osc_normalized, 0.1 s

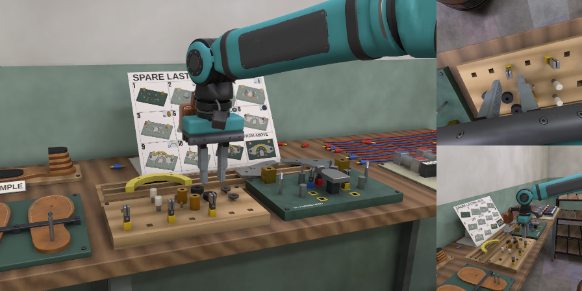R 544 -367 86, 0 0 -100, 82 57 0, 26. Base. Camera 348 403 379, 23 -93 -28, -97 -24 2

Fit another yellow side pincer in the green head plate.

[0.003, 0.002, -0.040, 0.000, 0.000, 0.000, 0.53, 0.000, 0.000, 0.000]
